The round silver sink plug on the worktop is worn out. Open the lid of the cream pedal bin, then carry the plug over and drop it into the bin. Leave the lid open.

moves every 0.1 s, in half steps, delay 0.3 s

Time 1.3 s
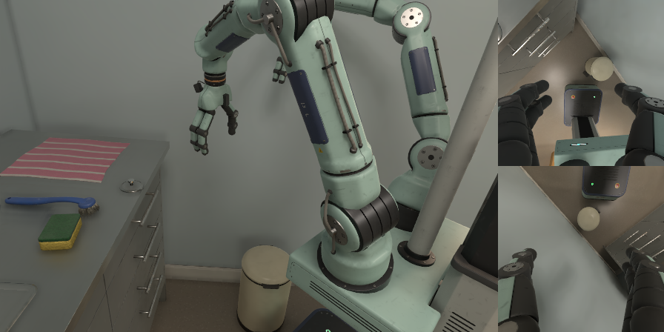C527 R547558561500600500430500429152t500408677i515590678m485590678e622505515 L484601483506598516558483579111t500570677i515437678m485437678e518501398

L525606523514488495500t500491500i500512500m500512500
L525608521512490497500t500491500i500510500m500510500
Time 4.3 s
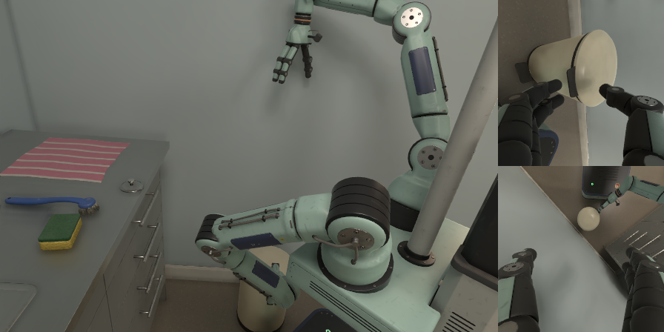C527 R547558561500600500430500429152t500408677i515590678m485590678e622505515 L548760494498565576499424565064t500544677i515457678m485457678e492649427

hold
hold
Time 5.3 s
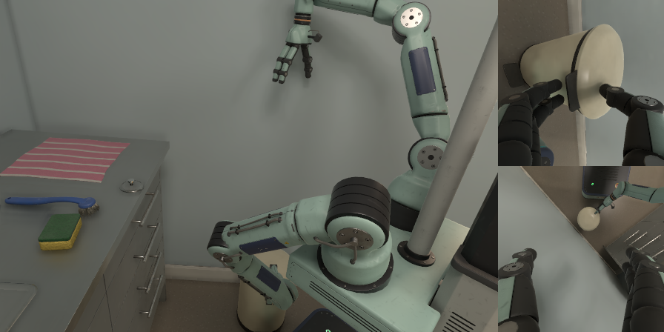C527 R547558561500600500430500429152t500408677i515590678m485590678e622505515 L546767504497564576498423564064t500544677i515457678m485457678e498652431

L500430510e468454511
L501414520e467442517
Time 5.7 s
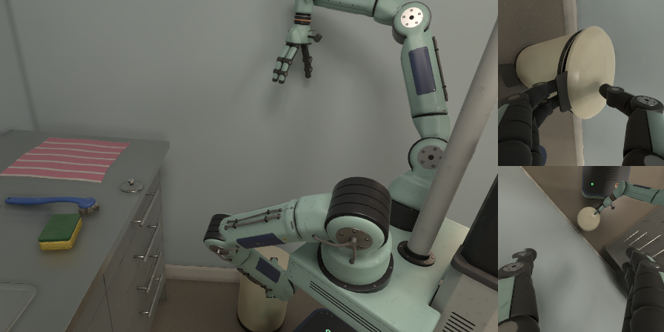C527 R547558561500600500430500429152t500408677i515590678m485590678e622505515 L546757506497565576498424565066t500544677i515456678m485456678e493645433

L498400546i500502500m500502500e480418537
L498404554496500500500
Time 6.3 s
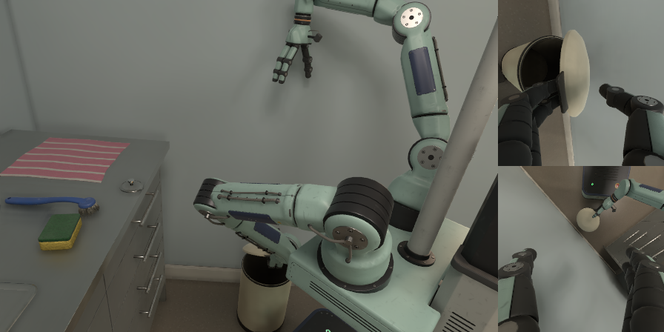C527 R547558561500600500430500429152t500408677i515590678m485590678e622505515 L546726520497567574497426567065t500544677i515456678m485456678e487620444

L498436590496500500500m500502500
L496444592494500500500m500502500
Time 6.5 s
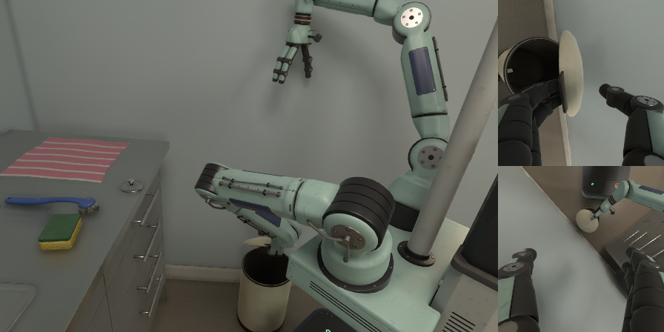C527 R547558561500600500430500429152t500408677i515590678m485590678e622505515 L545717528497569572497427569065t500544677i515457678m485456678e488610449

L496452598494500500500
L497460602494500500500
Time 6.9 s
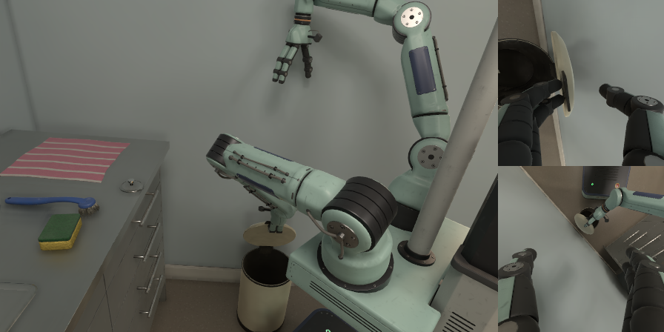C527 R547558561500600500430500429152t500408677i515590678m485590678e622504515 L545706545497571570497430571064t500544677i515457678m485457678e493597458

L499490568i500499500e554478536
L498494550498500500500m500500501
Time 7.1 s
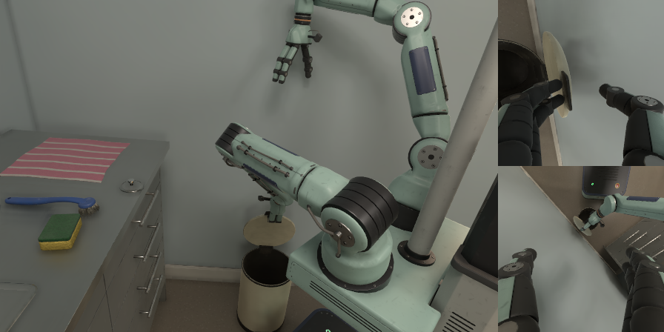C527 R548558561500600500430500429152t500408677i515590678m485590678e622504515 L544702558497573568497432573064t500544677i515458678m485458678e502589466

L498496534m500499500
L499498518
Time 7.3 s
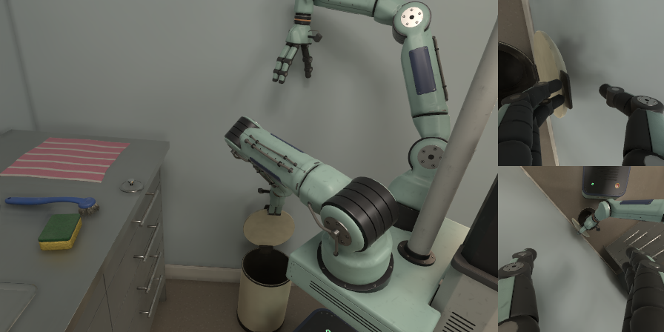C527 R547558561500600500430500429152t500408677i515590678m485590678e622505515 L544701566497574567497433574064t500544677i515458678m485458678e508586470

hold
hold
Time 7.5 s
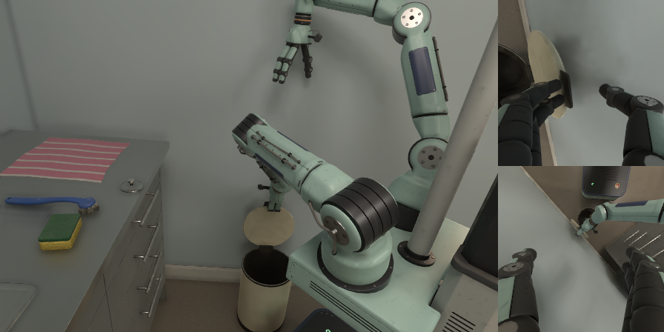C527 R548558561500600500430500429152t500408677i515590678m485590678e622505515 L544700570497574567497433574064t500544677i515457678m485458679e511585472

hold
hold
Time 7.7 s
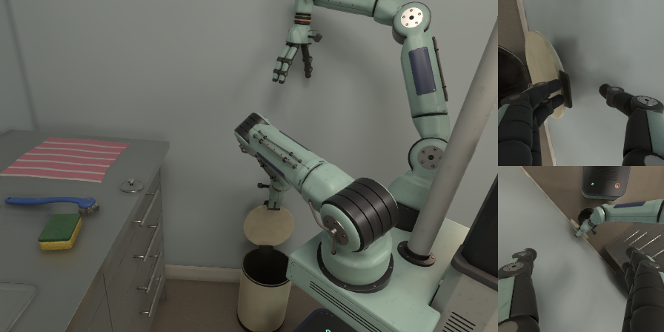C527 R547558561500600500430500429152t500408677i515590678m485590678e622505515 L544700571497574567497433574065t500544677i515457678m485457678e512585472

L491480482496504502500t500498500i500502500m500502500
L482460463494506504500t500495500i500505500m500505500
L468440447492508508500t500492500i500509500m500509500
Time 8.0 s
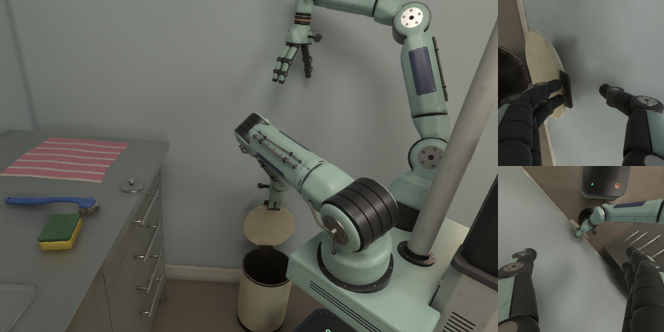C527 R547558561500600500430500429152t500408677i515590678m485590678e622505515 L544700571497574567497433574065t500544677i515457678m485457678e512585472

L455434436490510510500t500495500i500505500m500505500
L447428432488512511500t500495500i500505500m500505500
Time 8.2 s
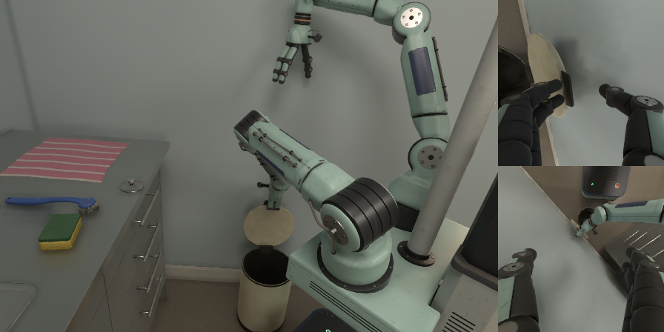C527 R548558561500600500430500429152t500408677i515590678m485590678e622505515 L542696567497576566500434576061t500542677i515459678m485459678e510579470

L445430430486512511500t500499500i500501500m500501500
L443430432486512511500t500493499i500505499m500506499
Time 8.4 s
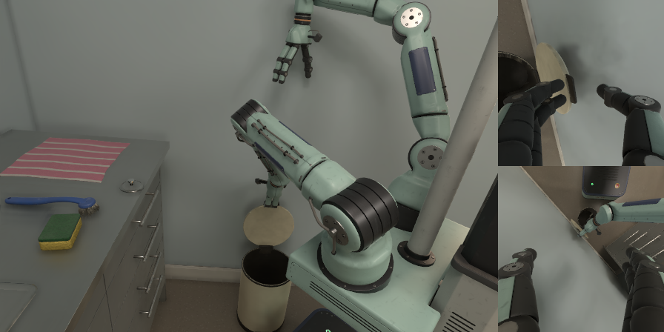C527 R547558561500600500430500429152t500408677i515590678m485590678e622505515 L539691562497577564504436577053t500538677i515463678m485463678e509575469

L443432434488512511500t500499500i500501500m500502500
L441432435488510511500t500498500i500502500m500502500
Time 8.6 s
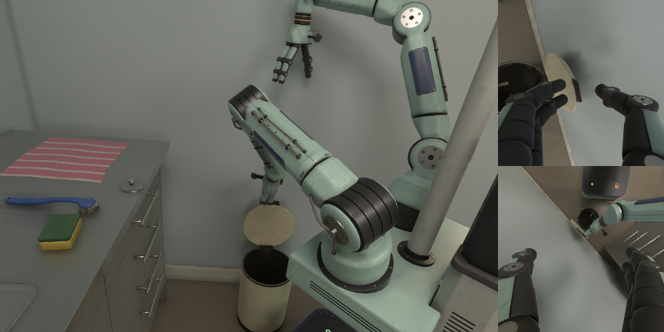C527 R547558561500600500430500429152t500408677i515590678m485590678e622505515 L533684555497579561509440579049t500536677i515465678m485465678e506564464

L441434433488510511500t500490498i500508499m500508499
L441432433486512511500t500499500i500501500m500501500
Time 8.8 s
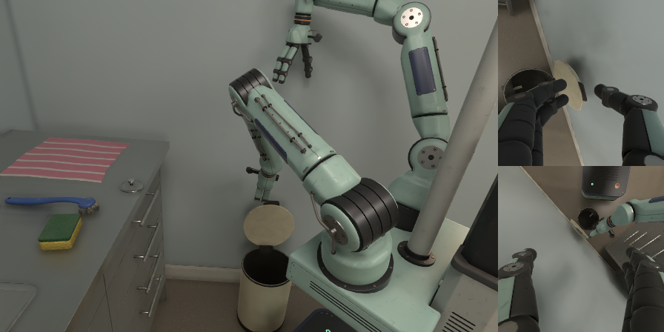C527 R548558561500600500430500429152t500408677i515590678m485590678e622505515 L526675546496582557517444581043t500533676i515467678m485468678e506547457

L441434433486512511500i500500501
L441432435488512511500t500505501
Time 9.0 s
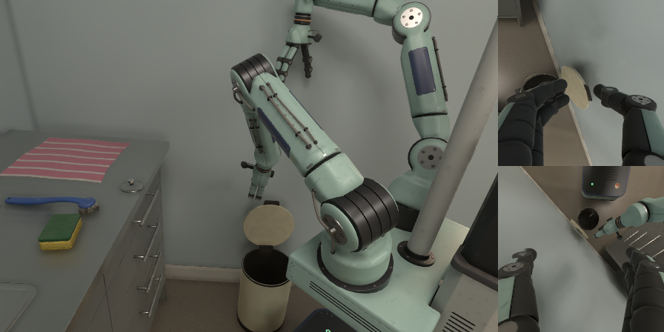C527 R547558561500600500430500429152t500408677i515590678m485590678e622505515 L520668538495584554522448583041t500532676i515468678m485469678e508537451

L439434435488510511500i500499500
L437432435486510511500
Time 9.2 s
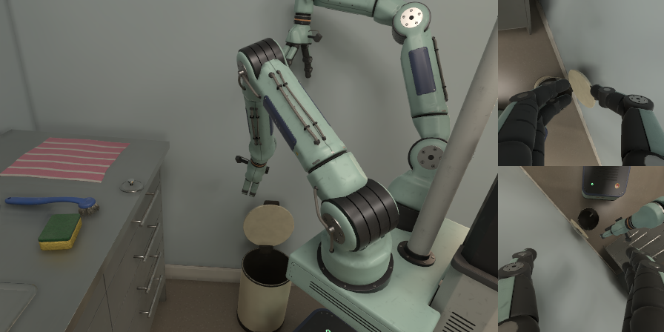C527 R547558561500600500430500429152t500408677i515590678m485590678e622505515 L514661531494586551527453584038t500531676i515469678m485470678e513527446

L439434435486512511500
L439432435488512511500e565448467
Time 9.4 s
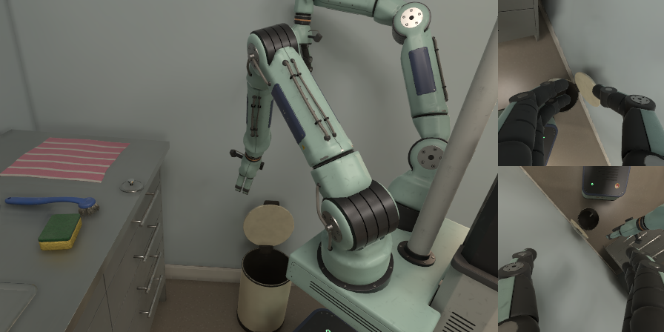C527 R547558561500600500430500429152t500408677i515590678m485590678e622505515 L509656526493587549531456584041t500532676i515468679m485469678e515523444

L437434433488510511500e550456464
L437436433487510513500e545462466
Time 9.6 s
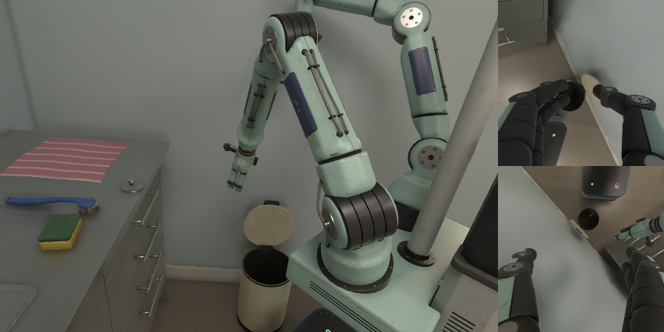C527 R548558561500600500430500429152t500408677i515590678m485590678e622505515 L501647517492589544538462584042t500533676i515469678m485469678e527512439

L437436435487512513500e539468466
L437436435486512511500
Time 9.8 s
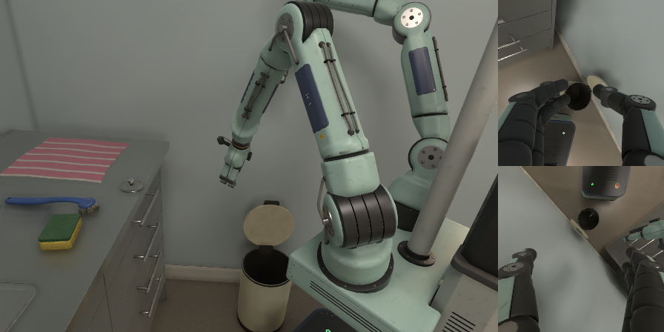C527 R547558561500600500430500429152t500408677i515590678m485590678e622505515 L494640509490591541542466584042t500533676i515469678m485469678e532507434

L435436433488512511500
L435438433489512513500
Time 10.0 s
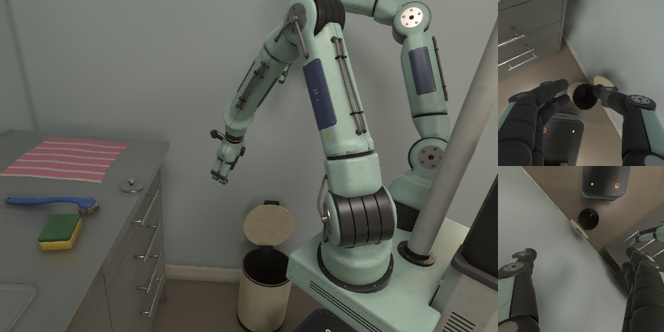C527 R548558561500600500430500429152t500408677i515590678m485590678e622505515 L488633502488592538547472583042t500533676i515468678m485469678e535504430

L435440435487510513500
L433440435486510511500
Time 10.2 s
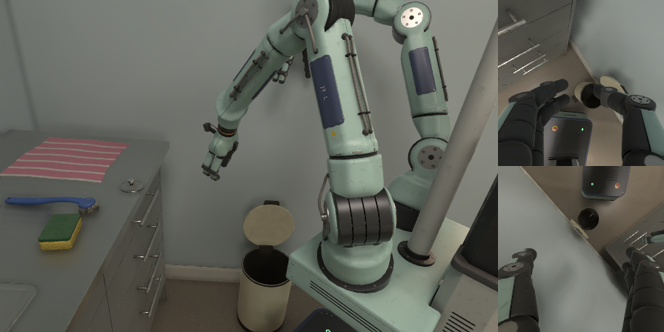C527 R547558561500600500430500429152t500408677i515590678m485590678e622505515 L481626495486593535552477582042t500533676i515468678m485469678e537501425

L429442435488512511500
L425448433488512511500
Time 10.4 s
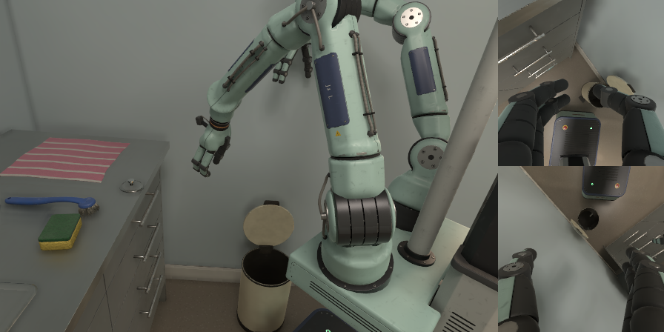C527 R547558561500600500430500429152t500408677i515590678m485590678e622505515 L475620488484593532556482581042t500533676i515468678m485469678e538499421

L423454435488510511500
L417466440487510513500
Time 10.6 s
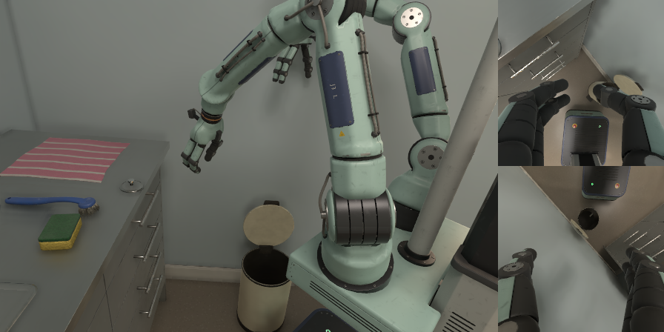C527 R548558561500600500430500429152t500408677i515590678m485590678e622505515 L467614481482594529560488579042t500533676i515468678m485469678e538497416

L409480444487512513500
L404498452488512511500
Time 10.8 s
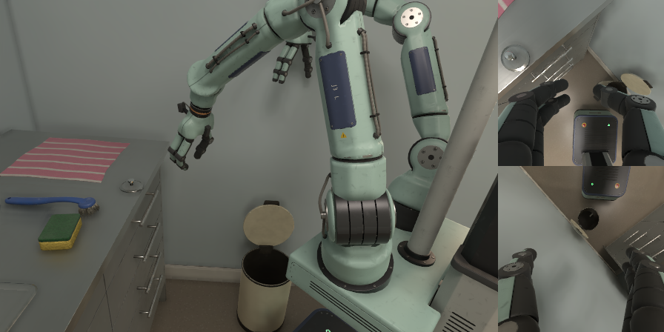C527 R547558561500600500430500429152t500408677i515590678m485590678e622505515 L459609473479594526564493577042t500533676i515468678m485469678e536497413

L402510460490510510500
L411518472490508510500
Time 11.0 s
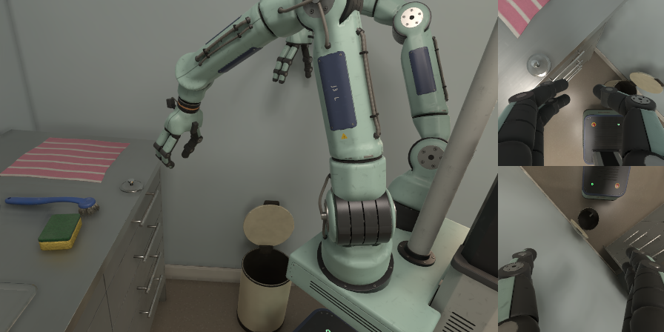C527 R548558561500600500430500429152t500408677i515590678m485590678e622505515 L450606467476595522567500574042t500533676i515468678m485469678e533497412

L425520483492508508500
L446518492494506506500
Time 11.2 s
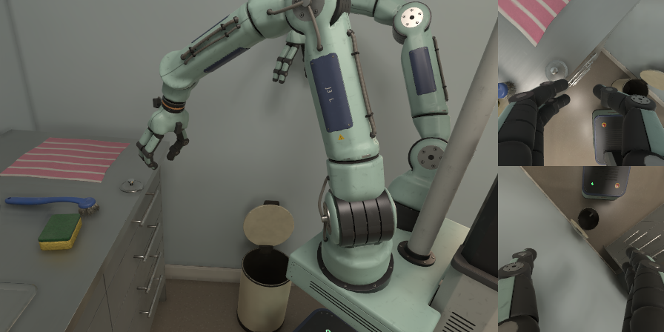C527 R547558561500600500430500429152t500408677i515590678m485590678e622505515 L439607462474595520570505571042t500533676i515468678m485469678e528500414

L464514498496504506500
L482508503
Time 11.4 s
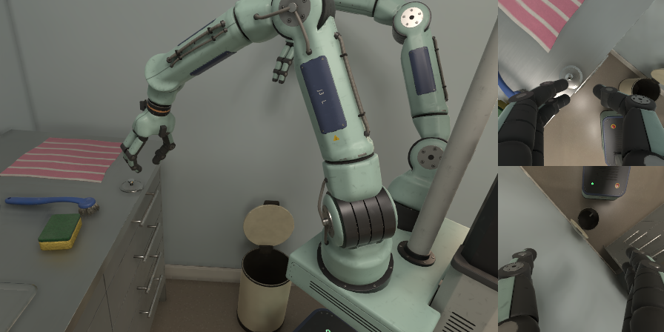C527 R547558561500600500430500429152t500408677i515590678m485590678e622505515 L431610460472594517572509569042t500533676i515468678m485469678e523503416

L494504502
L498502502
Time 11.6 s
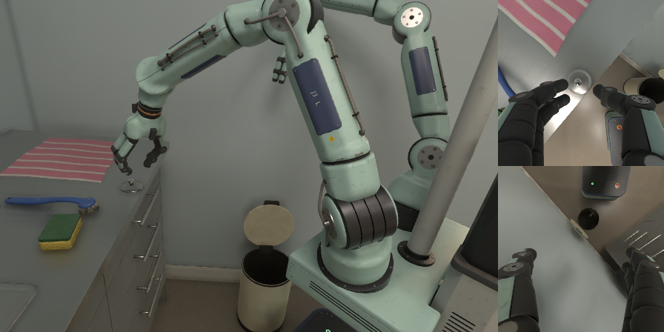C527 R547558561500600500430500429152t500408677i515590678m485590678e622505515 L426611460471594516573511567042t500533676i515468678m485469678e520505418

hold
hold
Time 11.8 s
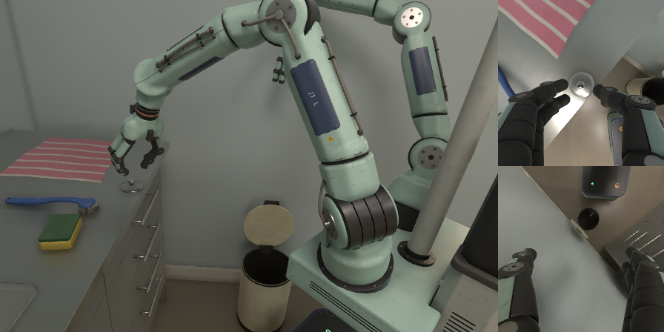C527 R547558561500600500430500429152t500408677i515590678m485590678e622505515 L426612460470594516573512567042t500533676i515468678m485469678e519505419

hold
L490522508t500497500i500503500m500503500
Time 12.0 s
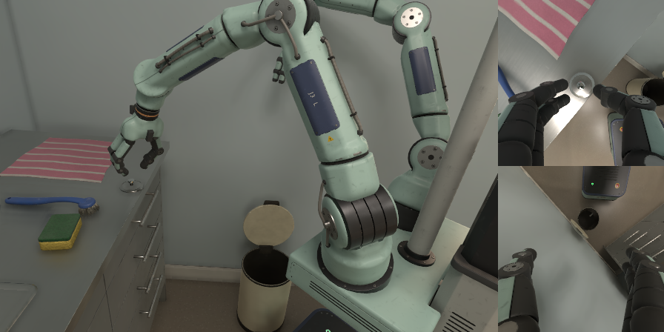C527 R547558561500600500430500429152t500408677i515590678m485590678e622505515 L426612460470594516573512567042t500533676i515468678m485469678e519505419

L483544515t500494500i500507500m500507500
L481550515t500490500i500510500m500510500
L484540511t500489500i500511500m500511500
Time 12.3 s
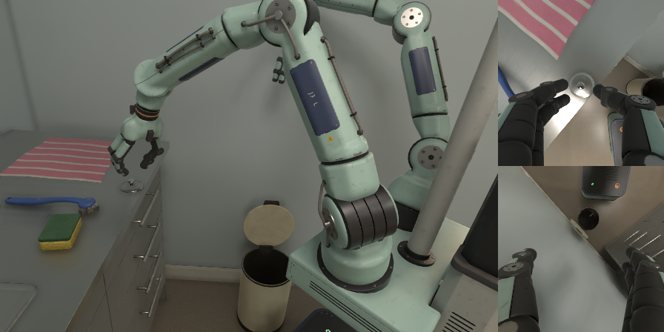C527 R547558561500600500430500429152t500408677i515590678m485590678e622505515 L425612460470594516573512567042t500533676i515468678m485469678e518506420

L490528504i500507500m500507500
L494518502t500497499i500503499m500503499
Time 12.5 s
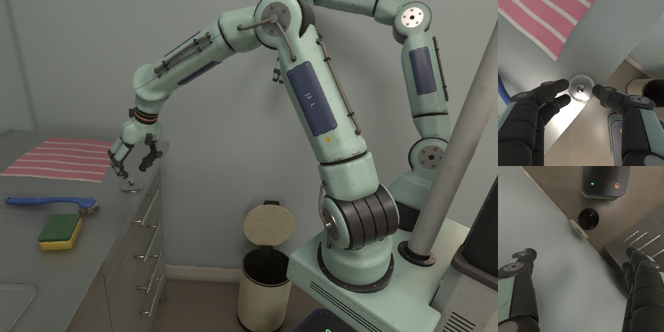C527 R547558561500600500430500429152t500408677i515590678m485590678e622505515 L423618462470594516573512567034t500529676i515473678m485473678e515509423

L498510502t500495497i500504498m500504498
Lt500487495i500511496m500511496
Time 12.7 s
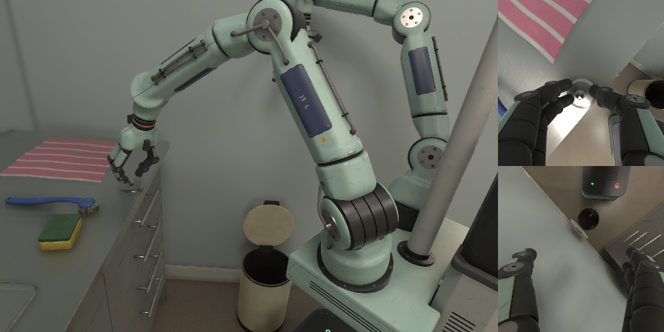C527 R547558561500600500430500429152t500408677i515590678m485590678e622505515 L422622463470594516573512567020t500522676i515479678m485479678e513511424

Lt500487496m500511497
Lt500490497
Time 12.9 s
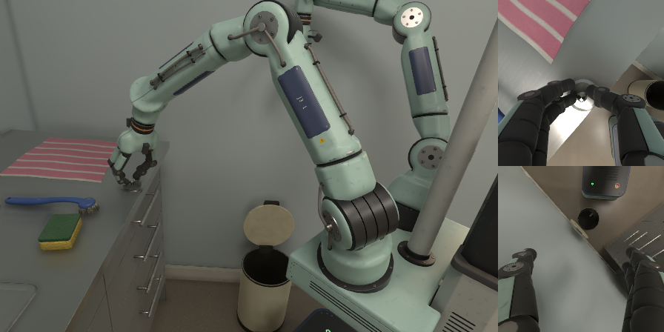C527 R547558561500600500430500429152t500408677i515590678m485590678e622505515 L421624463470594516573512567016t500520676i515481677m485481678e513512424

Lm500512496
Lt500491497i500502500m500514496
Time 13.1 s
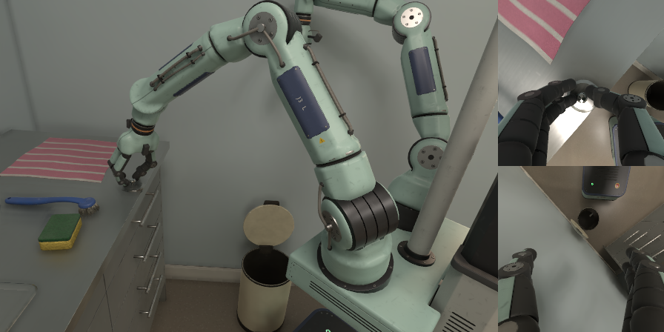C527 R547558561500600500430500429152t500408677i515590678m485590678e622505515 L421624463470594516573512567009t500516674i515487675m485482677e513512424

hold
hold
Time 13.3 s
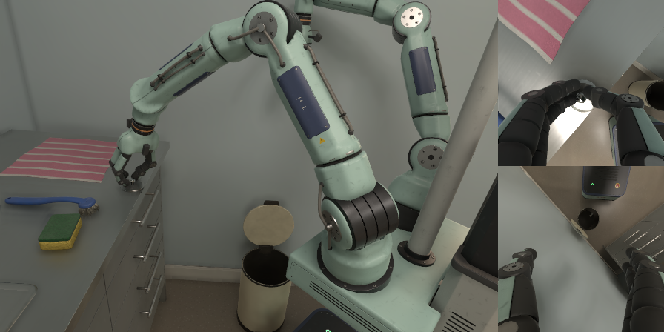C527 R547558561500600500430500429152t500408677i515590678m485590678e622505515 L421624463470594516573512567006t500515675i515491674m485481678e513512424

hold
Lt500490496i500502500m500514495
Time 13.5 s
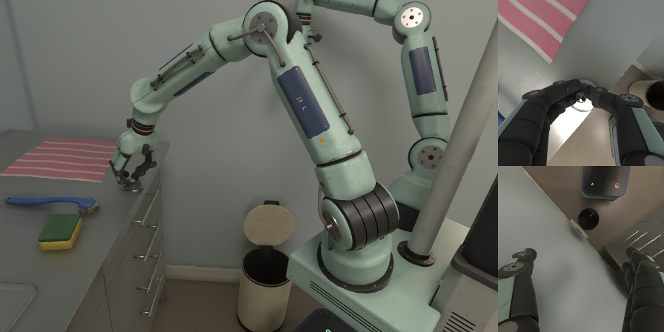C527 R547558561500600500430500429152t500408677i515590678m485590678e622505515 L421624463470594516573512567006t500515675i515492674m485481678e513512424

L500498498
L500484498
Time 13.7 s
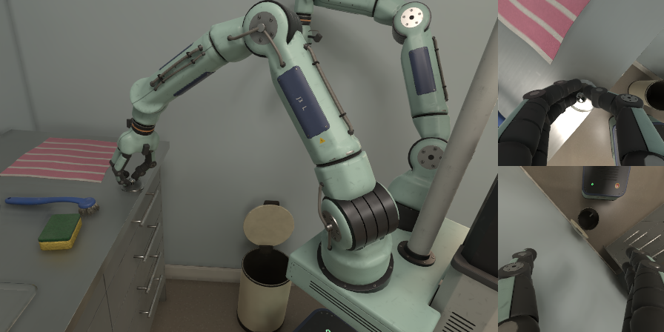C527 R547558561500600500430500429152t500408677i515590678m485590678e622505515 L421624463470594516573512567006t500515675i515492674m485482678e513512424

L500466500
L504444502500502500500
L516430505i500499501m500509498
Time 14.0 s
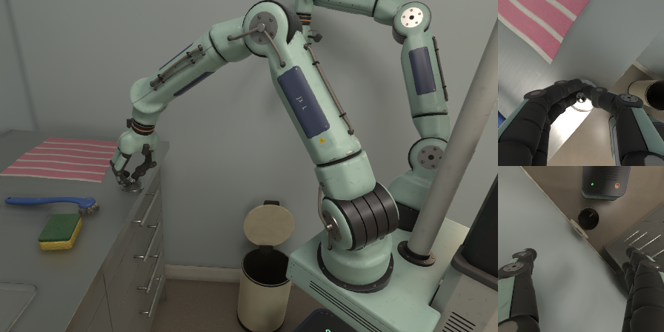C527 R547558561500600500430500429152t500408677i515590678m485590678e622505515 L421623463470594516573512567005t500515675i515494674m485482678e513511424

L549436514500506500500t500495499i500502500m500503500
L581454524500510500500t500508504i500494503m500493504
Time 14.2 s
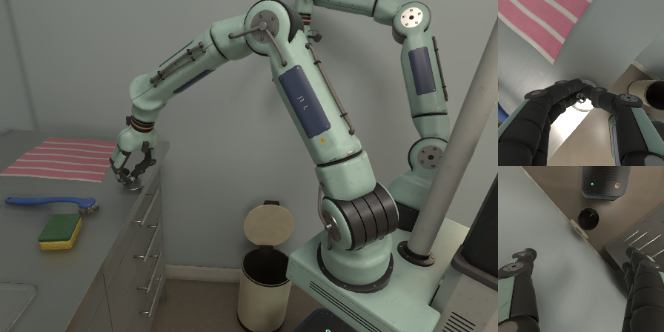C527 R547558561500600500430500429152t500408677i515590678m485590678e622505515 L421619463470594516573512567000t500509673i515494674m485490675e515509422

L599480532500510500500t500505504i500498503m500497503
L604504535500510500500t500502504i500499503m500499503
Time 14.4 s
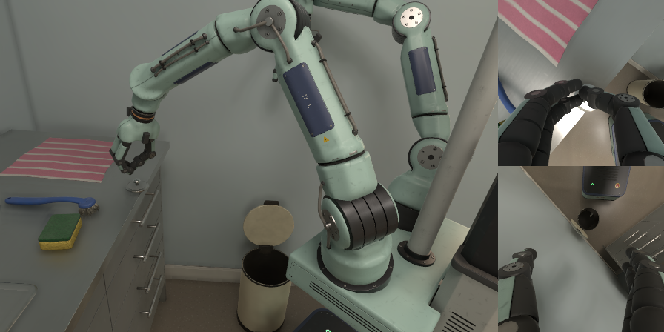C527 R547558561500600500430500429152t500408677i515590678m485590678e622505515 L424611464470594517574512566000t500507672i515493675m485493675e520506420

L600532536500510500500i500502501m500503501
L577542531500510500500t500496500i500503500m500504500
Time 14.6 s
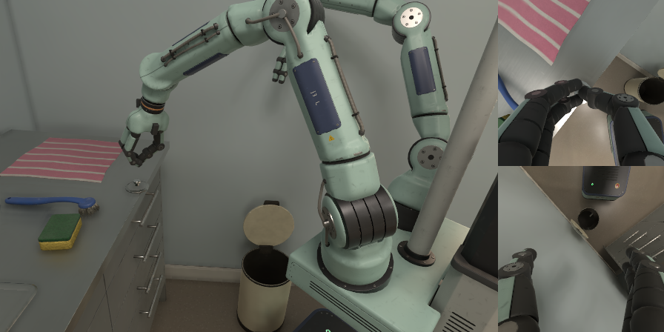C527 R547558561500600500430500429152t500408677i515590678m485590678e622505515 L433607467470594518576512563000t500510674i515491676m485491676e527502418

L541528516t500494497i500505498m500505498
Lt500489495i500509497m500508497
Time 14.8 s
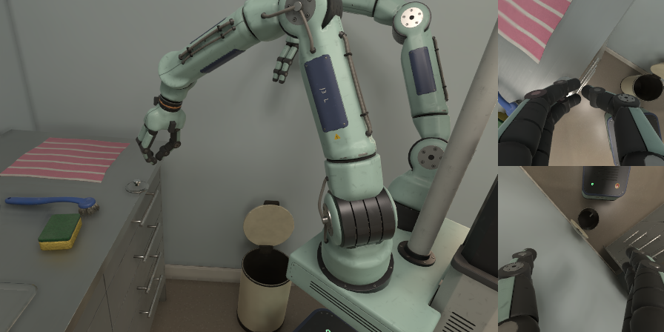C527 R548558561500600500430500429152t500408677i515590678m485590678e622505515 L442608470471594519578512561000t500512676i515490678m485490678e530500417

L500500498500500498500t500487493i500511495m500511495
Lt500491496i500508497m500507497
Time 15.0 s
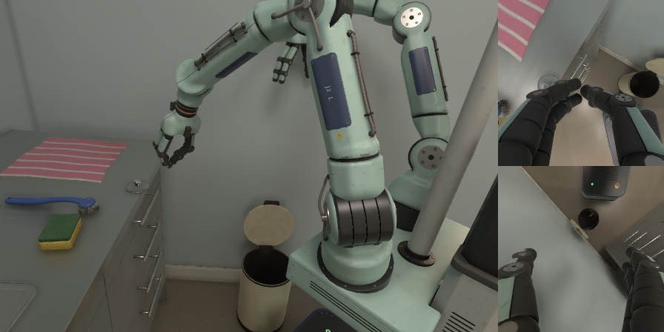C527 R548558561500600500430500429152t500408677i515590678m485590678e622505515 L452613474471593521581512558000t500509677i515493678m485493678e534499418

L500500500500500500500t500497499i500503499m500502499
L490490490500498500500t500501500i500499500m500499500
